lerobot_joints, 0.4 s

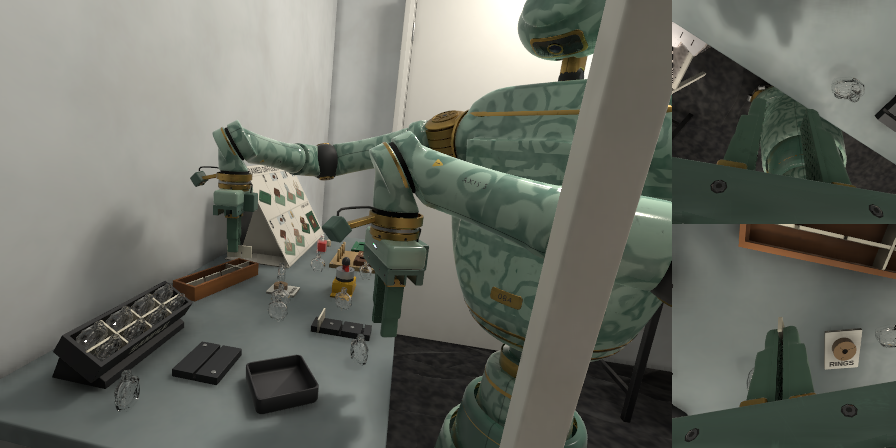R joints 68 56 -55 87 116 -122 104, 516 -397 121, -1 0 -100, -61 -79 0, 2. L joints 78 10 -77 94 115 -125 100, 439 -9 111, 0 0 -100, -41 -91 0, 30. Torso joints 318. Base. Camera 774 332 343, -56 -80 -21, -82 56 8
{"right_j1.pos": 67.9, "right_j2.pos": 56.4, "right_j3.pos": -54.9, "right_j4.pos": 86.7, "right_j5.pos": 115.5, "right_j6.pos": -121.9, "right_j7.pos": 103.8, "right_grip.pos": 2, "left_j1.pos": 78.0, "left_j2.pos": 10.0, "left_j3.pos": -77.1, "left_j4.pos": 94.3, "left_j5.pos": 114.7, "left_j6.pos": -124.9, "left_j7.pos": 100.3, "left_grip.pos": 27, "t1.pos": 318.4, "forward.pos": 0.0, "left.pos": 0.0, "turn_left.pos": 0.0}

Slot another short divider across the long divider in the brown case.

{"right_j1.pos": 69.3, "right_j2.pos": 51.4, "right_j3.pos": -53.4, "right_j4.pos": 63.8, "right_j5.pos": 106.2, "right_j6.pos": -114.8, "right_j7.pos": 103.3, "right_grip.pos": 0, "left_j1.pos": 77.9, "left_j2.pos": 10.0, "left_j3.pos": -77.1, "left_j4.pos": 94.3, "left_j5.pos": 114.7, "left_j6.pos": -124.9, "left_j7.pos": 100.2, "left_grip.pos": 27, "t1.pos": 318.4, "forward.pos": -0.1, "left.pos": 0.0, "turn_left.pos": 0.0}
